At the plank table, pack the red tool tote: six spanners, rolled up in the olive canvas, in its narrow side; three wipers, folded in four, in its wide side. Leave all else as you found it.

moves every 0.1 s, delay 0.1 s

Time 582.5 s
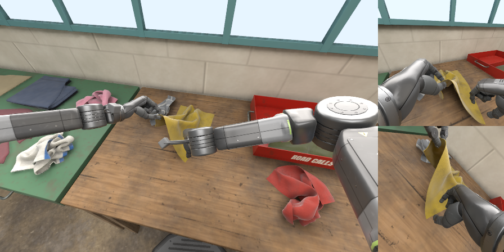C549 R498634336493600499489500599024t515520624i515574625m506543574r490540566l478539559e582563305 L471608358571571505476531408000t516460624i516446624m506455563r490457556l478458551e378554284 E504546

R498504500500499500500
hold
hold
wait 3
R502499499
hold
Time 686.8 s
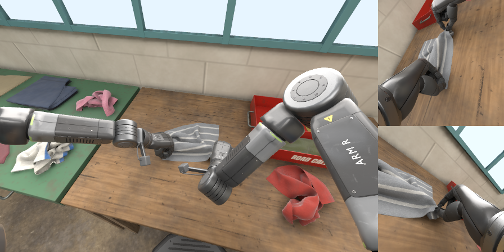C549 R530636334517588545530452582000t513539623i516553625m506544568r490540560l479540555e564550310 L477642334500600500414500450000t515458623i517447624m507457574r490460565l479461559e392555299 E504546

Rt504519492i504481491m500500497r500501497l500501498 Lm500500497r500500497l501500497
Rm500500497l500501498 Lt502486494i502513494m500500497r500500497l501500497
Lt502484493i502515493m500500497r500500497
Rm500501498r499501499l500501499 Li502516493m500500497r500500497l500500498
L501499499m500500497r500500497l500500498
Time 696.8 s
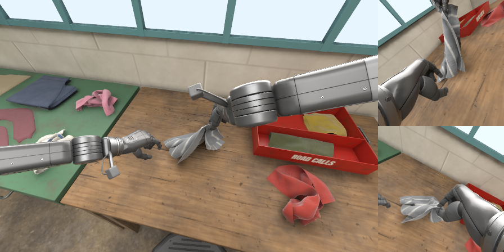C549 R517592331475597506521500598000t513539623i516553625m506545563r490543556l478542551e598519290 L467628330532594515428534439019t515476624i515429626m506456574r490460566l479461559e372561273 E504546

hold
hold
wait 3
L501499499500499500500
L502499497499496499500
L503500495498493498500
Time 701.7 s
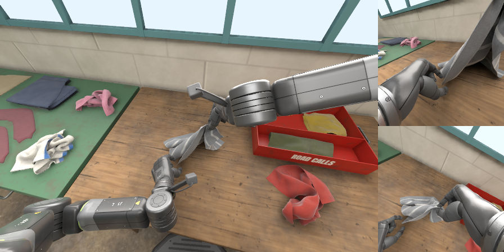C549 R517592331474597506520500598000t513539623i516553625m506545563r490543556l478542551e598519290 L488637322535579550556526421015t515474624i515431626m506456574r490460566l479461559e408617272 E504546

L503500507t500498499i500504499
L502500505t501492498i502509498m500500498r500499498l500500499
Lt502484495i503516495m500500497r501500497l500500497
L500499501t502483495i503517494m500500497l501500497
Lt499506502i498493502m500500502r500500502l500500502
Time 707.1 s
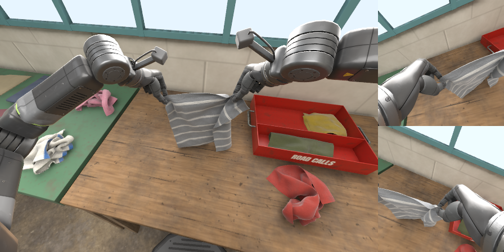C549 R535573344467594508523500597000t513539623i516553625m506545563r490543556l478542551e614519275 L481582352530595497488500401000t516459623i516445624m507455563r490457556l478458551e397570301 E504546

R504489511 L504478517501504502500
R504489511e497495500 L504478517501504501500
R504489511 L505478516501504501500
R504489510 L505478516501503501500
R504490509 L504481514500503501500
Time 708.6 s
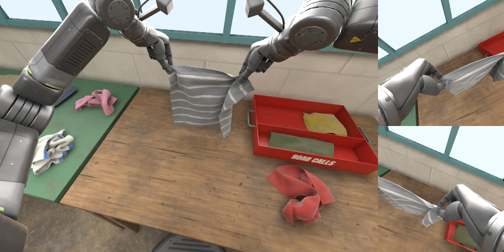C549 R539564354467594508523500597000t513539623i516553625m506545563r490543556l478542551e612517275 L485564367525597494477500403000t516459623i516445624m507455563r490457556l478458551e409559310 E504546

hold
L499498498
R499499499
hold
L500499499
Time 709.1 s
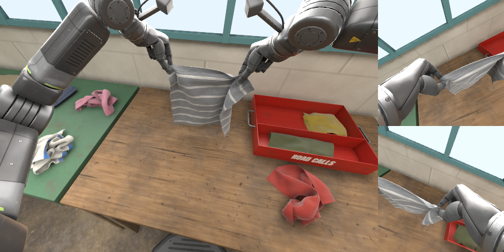C549 R539564354467594508523500597000t513539623i516553625m506545563r490543556l478542551e612517276 L485564366525597494477500403000t516459623i516445624m507455563r490457556l478458551e409559310 E504546

hold
hold
hold
hold
hold
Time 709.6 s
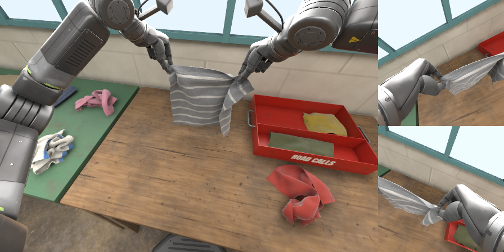C549 R539564354467594508523500597000t513539623i516553625m506545563r490543556l478542551e611517276 L485564366525597494477500403000t516459623i516445624m507455563r490457556l478458551e409559310 E504546

hold
hold
hold
hold
hold
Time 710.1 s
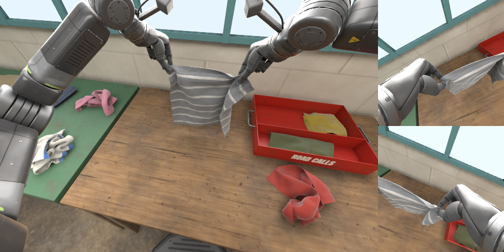C549 R539564354467594508523500597000t513539623i517553625m506545563r490543556l478542551e611517276 L485564366525597494477500403000t516459623i516445624m507455563r490457556l478458551e409559310 E504546

hold
hold
hold
hold
R500499500500499500500 L500499500
R500499500501498499500 L500500500500500499500
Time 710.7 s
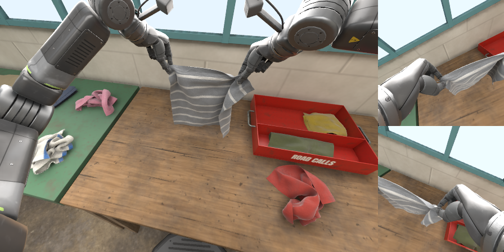C549 R539564354467594508523500597000t513539623i517553625m506545563r490543556l478542551e611517276 L485564366525597494477500403000t516459623i516445624m507455563r490457556l478458551e409559310 E504546

R500500501501495497500 L500501501
R500501502500493495500 L500502502499500498500
R500502504500492494500 L500503503
R500502504500491494500 L501503504500500498500
R501502504500490493500 L501503504500500497500
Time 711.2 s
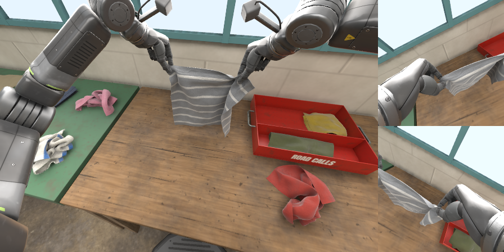C549 R539565355473596505512498599000t514539623i517553625m506545563r490543556l478542551e611518277 L485566368527596493477500403000t516459623i516445624m507455563r490457556l478458551e409560310 E504546

R501501504501490493500 L501503504
R500502504501490493500 L500503504500500498500
R500502503500490493500 L501503504500500498500
R501502504500490493500 L501504504499500497500
R501502504501490493500 L501504503499500497500
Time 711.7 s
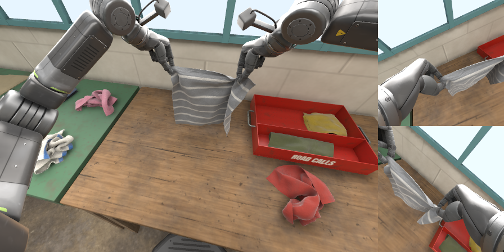C549 R540567358485599501493498600000t514539623i517553625m506545563r490543556l478542551e609518279 L486568371531595493477500403000t516459623i516445624m507455563r490457556l478458551e409562310 E504546

R501502504501490493500 L501503503
R500502503500490494500 L500502504500500498500
R500502503500491494500 L500502503500500498500
R501502502500493495500e495497503 L500502503500500498500
R501500501501495496500 L500501502500500498500
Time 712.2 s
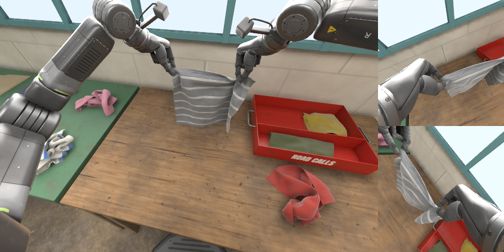C549 R541569360497600500476499597000t514539623i517553625m506545563r490543556l478542551e607520282 L487570373535593492477500403000t516459623i516445624m507455563r490457556l478458551e410564310 E504546

R500499500501497498500 L500500500
R500500499500498499500 Lt501483493
L500499499
R500499499
hold
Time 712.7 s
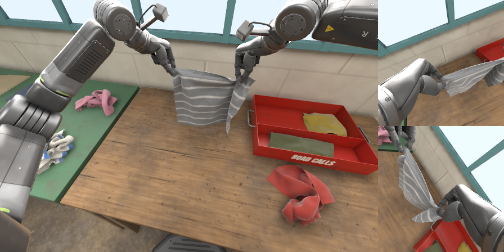C549 R541569361500600500472500596000t514539623i517553625m506545563r490543556l478542551e606519282 L487571374536593491477500403000t516459623i516445624m507455563r490457556l478458551e410565310 E504546

hold
hold
hold
hold
hold
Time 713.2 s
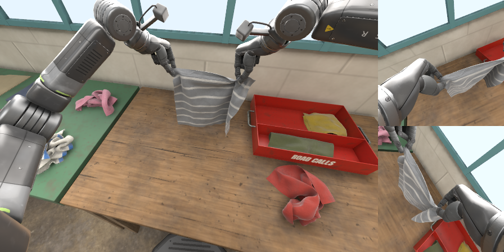C549 R541569361500600500472500596000t514539623i517553625m506545563r490543556l478542551e606519282 L487571374536593491477500403000t516459623i516445624m507455563r490457556l478458551e410565310 E504546

hold
hold
hold
hold
R499500499 L499500499
R499501499 L498501499
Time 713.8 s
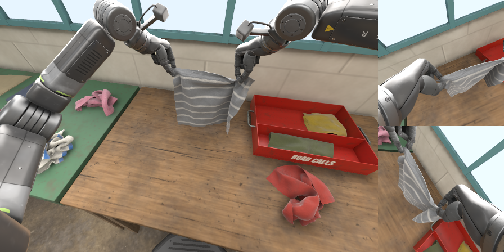C549 R541569361499600500472500596000t514539623i517553625m506545563r490543556l478542551e606519282 L487571374536593491477500403000t516459623i516445624m507455563r490457556l478458551e410565310 E504546

R497503498500500501500 L497503498500500501500
R496505497 L496504498
R496507497500500501500 L495506497500500502500
R495508497500500501500 L495507497
R494508497499500501500 L493507497501500501500
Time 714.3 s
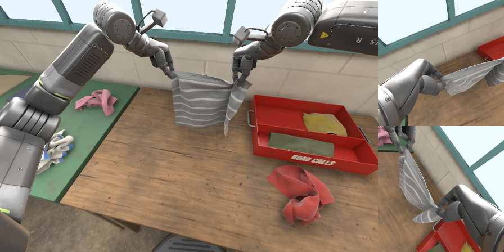C549 R540572360498600500472500596000t514539623i517553625m506545563r490543556l478542551e606520283 L485573373534594492477500403000t516459623i516445624m507455563r490457556l478458551e409566309 E504546

R492507497499500501500 L492507497501500501500e491501495
R490506496500501501500 L490505496
R490505496 L489504495
R489505495 L488504495
R488504495500501500500 L488504496
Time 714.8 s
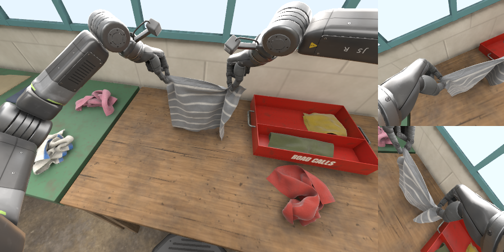C549 R535576359497600499473500596000t514539623i517553625m506545563r490543556l478542551e605520285 L480577372533594492477500403000t516459623i516445624m507455563r490457556l478458551e404567307 E504546

R488504496 L488504496
R488504496500501500500 L488504496
R488504495500501500500 L488504495
R489504494500502500500 L488504494
R490505492499502500500 L488504492499500501500
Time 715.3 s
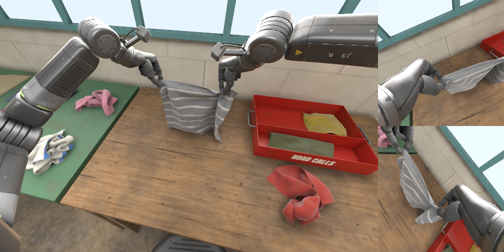C549 R529579357497600499475500597000t514539623i517553625m506545563r490543556l478542551e601520287 L474580370533594492477500403000t516459623i516445624m507455563r490457556l478458551e399569303 E504546

R490505490499502500500 L490505490
R490506487499502500500 L491506488498500500500
R491506486498503500500 L491506486498500500500
R492506485498503500500 L491505485498500501500
R492505485498503499500 L492506485498500501500
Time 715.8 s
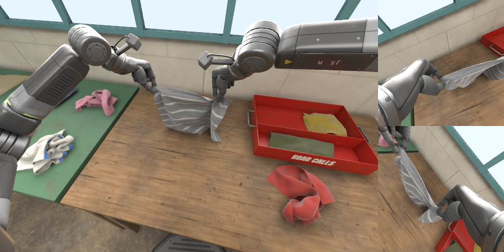C549 R523582352497600497479503598000t514539623i517553625m506545563r490543556l478542551e598519289 L469583364533594490477498403000t516459623i516445624m507455563r490457556l478458551e394570298 E504546

R492506485498503499500 L492506485498500500500
R492506485498503500500e492495502 L492506485498500500500
R492506484498503500500 L492505484497500501500
R493505483497504500500 L493505483497500501500
R495506482497504500500 L495505482
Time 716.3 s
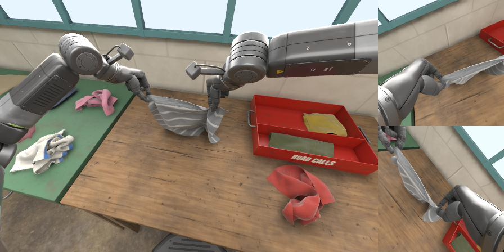C549 R519586344497600493485506599000t514539623i517553625m506545563r490543556l478542551e595517290 L464587357532594486477493403000t516459623i516445624m507455563r490457556l478458551e388572293 E504546

R495505481498504500500 L495505482498500500500
R496505480498504499500 L496504481497500501500
R496504480498504499500 L496505480497500501500
R497505480497505500500 L497505480
R497504481497505500500 L496504481498500500500
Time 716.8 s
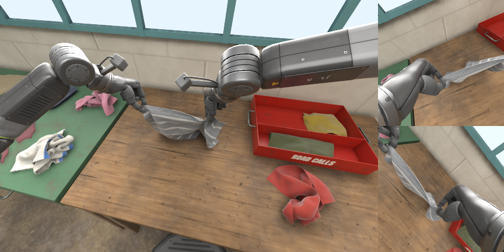C549 R516589334497599489493510599000t514539623i517553625m506545563r490543556l478542551e592515291 L461590347531593482477489403000t516459623i516445624m507455563r490457556l478458551e383572288 E504546

R497504482498504500500 L497503482498500501500
R497503485499503500500 L498503485498500501500
R499502489499502500500 L499502489
R500501492499501500500 L499501492499500500500
R500500495499501500500
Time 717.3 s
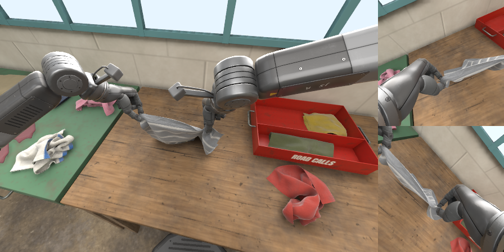C549 R514591327496599487499513599000t514539623i517553625m506545563r490543556l478542551e590515292 L460592340530593480477487403000t516459623i516445624m507455563r490457556l478458551e379572283 E504546

L501499498
hold
hold
hold
R502499499
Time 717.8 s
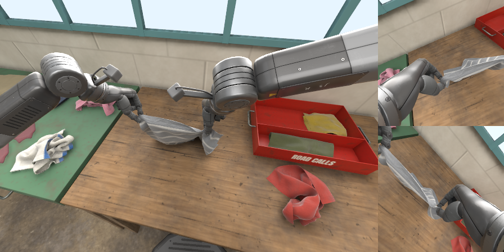C549 R514591327496599486500514599000t514539623i517553625m506545563r490543556l478542551e590514292 L459592339530593480477486404000t516459623i516445624m507455563r490457556l478458551e379571282 E504546

R503499499 L502499499
hold
hold
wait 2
R502499499500501501500
R503499498500502501500t503514495i503486494
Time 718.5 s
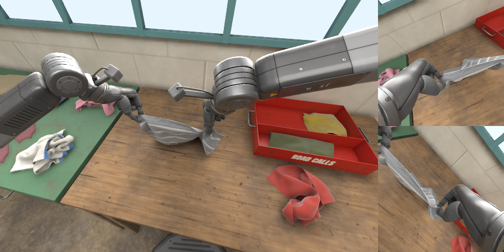C549 R514591327496599486500514599000t514539623i517553625m506545563r490543556l478542551e590515292 L460592340530593480477486404000t516459623i516445624m507455563r490457556l478458551e379572282 E504546

R505499498501503502500t503510497i502490496 L501498499
R506499498501504502500t502508498i501492497
R507499498500504502500t501506499i499494498e505498496
R507499497500504502500t501504499i499495499m500500501r499500501
R507499497500504502500i500496499m500499502r500499502l501499501
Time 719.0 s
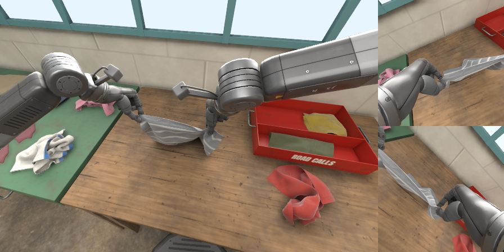C549 R516591326493599487505514599000t514539624i517554625m506545563r490543556l478542551e592515291 L460592339530593480477486404000t516459623i517445624m507455563r490457556l478458551e379572282 E504546

R507500498500504503500t501504499m500499503r500499503l501499502
R507500498500504503500t500504499m500499504r500499503l501499503
R507500497500505502500t500503499i500497499r500499503
R507499497500505502500m500500503l500499502
R506499498501504502500m500500502r500500502
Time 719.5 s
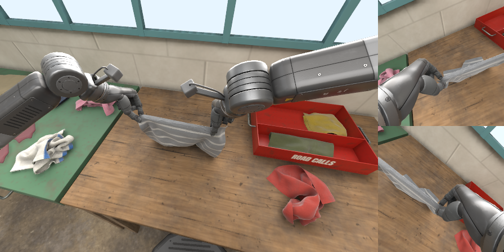C549 R519591326487598488512514598000t516539624i516554626m506544567r490541560l479540554e596515289 L460592339530593480477486404000t516459623i517445624m507455563r490457556l478458551e379572282 E504546

R505499498501503502500m500500502l500500502
R504499498500503501500
Rm500500501r500500501
R502499499t499502500m500500501
hold
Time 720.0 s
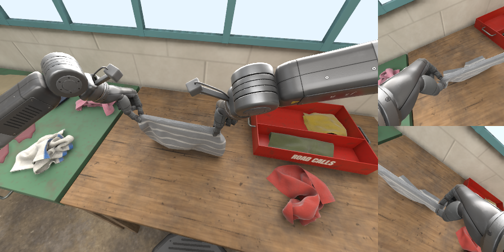C549 R520591325484598489517514598000t516539624i516554626m506544570r490541562l478540556e597515288 L460592340530593480477486404000t516459623i517445624m507455563r490457556l478458551e379572282 E504546

Rm500500501
hold
Rr500499501
hold
hold
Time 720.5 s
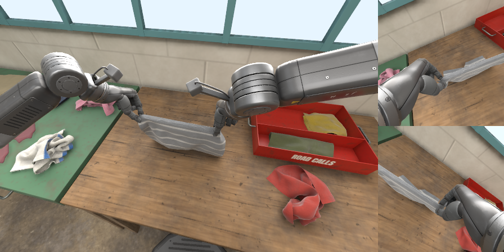C549 R521591325484598489517514598000t516539625i516554626m506544571r490541563l478540556e598516288 L460592340530593480477486404000t516459623i517445624m507455563r490457556l478458551e379572282 E504546

hold
hold
hold
hold
hold
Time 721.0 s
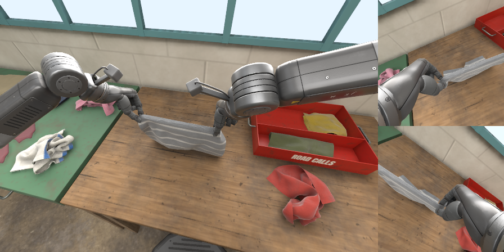C549 R521591325484598489517514598000t516539625i516554626m506544571r490540563l479540557e598516288 L460592340530593480477486404000t516459623i517445624m507455563r490457556l478458551e379572282 E504546

R502499499500500501500
R504499498
R506499498501501501500
R507499497501502502500
R507499497
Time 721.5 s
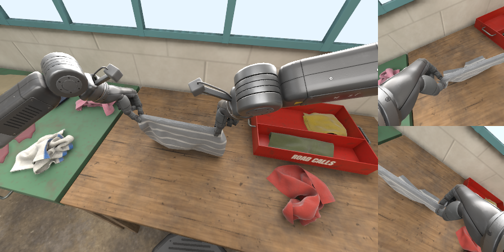C549 R522591325483598489517514598000t516539625i516554625m506544571r490540563l479540557e599516287 L460592340530593480477486404000t516459623i517445624m507455563r490457556l478458551e379572282 E504546

R507499497500502502500
R507499498
R508499498500502501500
R508499498501502501500
R507499497501502502500
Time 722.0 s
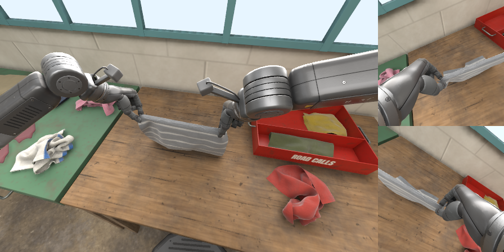C549 R525591324480597490520514597000t516539625i516553625m506544571r490540563l479540557e603517285 L460592340530593480477486404000t516459623i517445624m507455563r490457556l478458551e379572282 E504546

R507499497
R507499498500501502500
R506499498
R505499498500501501500
hold
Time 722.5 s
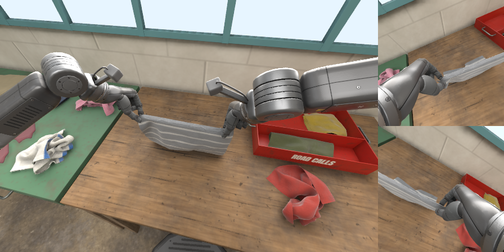C549 R527591324477597491522514597000t516538625i516554626m506544571r490540563l479540557e607518282 L460592339530593480477486404000t516459623i517445624m507455563r490457556l478458551e379572283 E504546

hold
hold
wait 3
R501498501t500504499i501496499 L500497500t501485494i502514494
R502496504501499500500t500505499i501495499m500500499r500501499 L501496502t501489496i502510496
R503493508501498500500t500505498r500501498l500500499 L502493504501498501500t500492497i501507497
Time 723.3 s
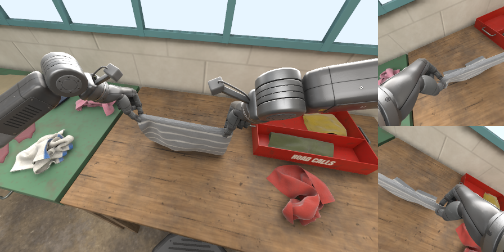C549 R528591324476597492523514596000t516538625i516554626m506544571r490540563l479540557e607519282 L460592340530593480477486404000t516459623i516445624m507455563r490457556l478458551e379571283 E504546

R503491512502497501500t500506498i501495498m500500498e502497496 L503490505502497502500t500494498i501505498
R504489516502497501500i501494498 L503487507502497502500t500495499i501504499
R505487518502496501500 L503486508502496502500t500497499i501503499
R504487519502496500500 L504486508503496501500i500503499m500500501r500501501l500501501
R504487519503496500500r500500499l501500499 L504486508503496501500t500498499i500503499m500500502r500501502
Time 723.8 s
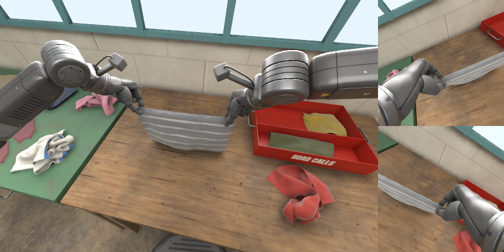C549 R530586332476597493517511598000t516538625i517553626m506544569r490541561l478540556e608518280 L461587344529595484483489402000t516459623i517444624m507455563r490457556l478458551e382570287 E504546

R503487519503496501500 L504486509503496502500i500502500l501501502
R504486518503496501500 L503486508502496502500m500500502r500500502e508492511
R504486519503496501500 L503485508502496502500t500498500m500501502e507491510
R504486519502496501500m500500499 L503485508503496502500r500501501l500500501
R503488518502497501500 L503487510503497502500m499500502r500501501
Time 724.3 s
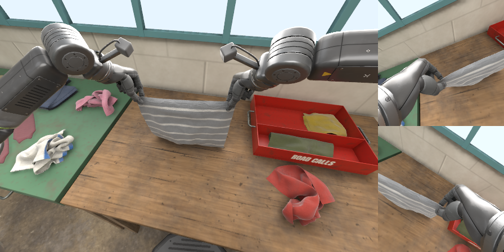C549 R532580343476597496509507599000t516538625i517553626m506544569r490541561l479540555e609519280 L462580349527596490491493401000t516460624i516444625m507456566r490458559l479459553e386567292 E504546

R503488517502498500500 L503488512502498501500l500501501
R503489517503498500500 L503489513502498500500
R502490517 L502489514502499500500
R501490517502500500500 L501490515502500500500r500500501
R501490516502500500500 L501490516502500500500
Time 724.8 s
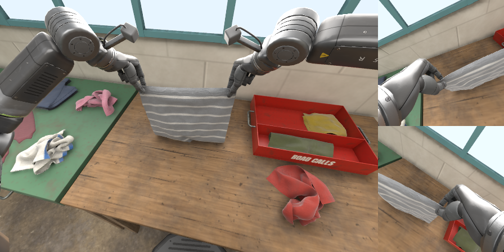C549 R533575352475597498506504600000t516538625i517553626m506544568r490541561l479540555e608519281 L463574356526596495494496400000t516459624i516444625m506456567r490459560l478460554e390565297 E504546

R501491516502500500500 L501491516502500500500
R501491516502500500500e492497505 L501491516502500500500
R501491514502500500500 L501491515502500500500
R501492512502500500500 L501492512
R501494508 L501494508502500500500
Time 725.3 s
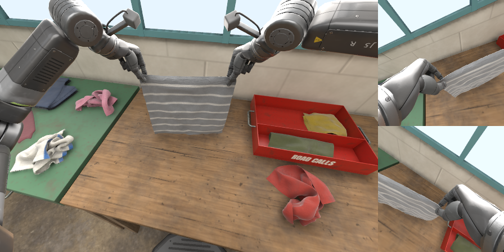C549 R533570361475597501506501600000t516538625i517553626m506544568r490541561l479540555e605518284 L464570365526597497494499400000t516459624i516444625m506456567r490459560l478460554e394563300 E504546

R501496505 L501496504
L500498502
hold
R500499499
hold
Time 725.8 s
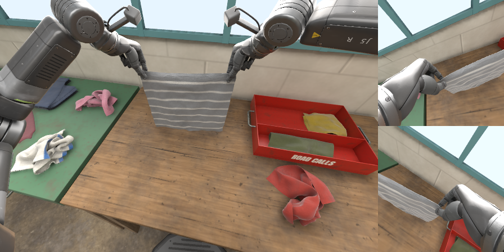C549 R533569363476597501506500600000t516538625i517553626m506544568r490541561l479540555e603519285 L464569367526597499494500400000t516459624i516444625m506456567r490459560l478460554e395562302 E504546

hold
hold
hold
L500498498
hold
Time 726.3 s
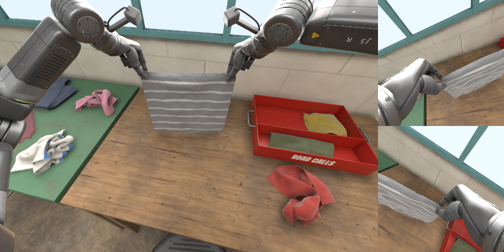C549 R533569363476597501506500600000t516538625i517553626m506544568r490541561l479540555e603519285 L464569367526597499494500400000t516459624i516444625m506456567r490459560l478460554e395563302 E504546

hold
L500499499
hold
hold
hold
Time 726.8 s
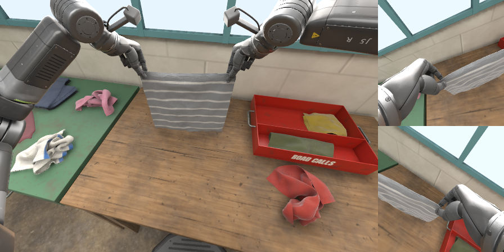C549 R533569363476597501506500600000t516538625i517553626m506544568r490541561l479540555e603519285 L464569367526597499494500400000t516459624i516444625m506456567r490459560l478460554e395562301 E504546

hold
hold
hold
hold
hold
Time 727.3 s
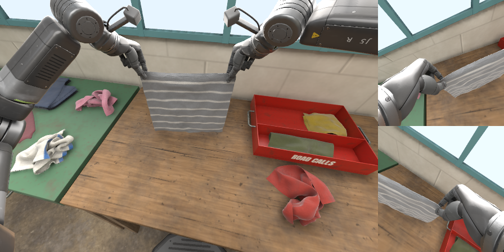C549 R533569363476597501506500600000t516538625i517553626m506544568r490541561l479540555e603519285 L464569367526597499494500400000t516459624i516444625m506456567r490459560l478460554e395563301 E504546

hold
hold
hold
hold
R501500498 L500500498
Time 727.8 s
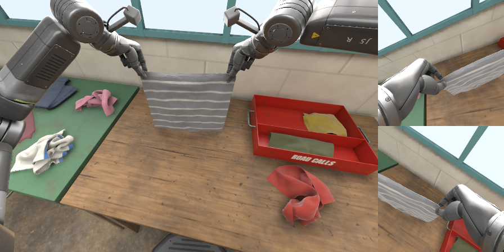C549 R533569363476597501506500600000t516538625i517553626m506544568r490541561l479540555e603519285 L464569367526597499494500400000t516459624i516444625m506456567r490459560l478460554e395563301 E504546

R501502497 L500502497
R500505496 L500505496
R500507495 L500507495
R500509494 L500509494
R500511493 L500510493
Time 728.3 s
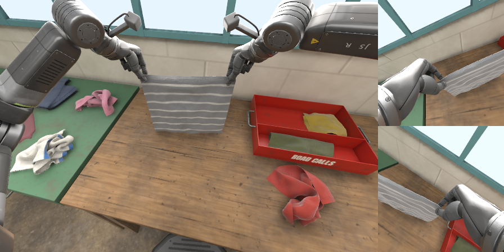C549 R533572362475597501506500600000t516538625i517553626m506544568r490541561l479540555e604519285 L464572366526597499494500400000t516459624i516444625m506456567r490459560l478460554e394564300 E504546

R500511491 L500510491499500500500
R500511488499500500500 L500510489
R500509487 L500509487499500500500
R500508486499500500500 L500509486499500500500
R499508485498500500500 L500508485498500500500
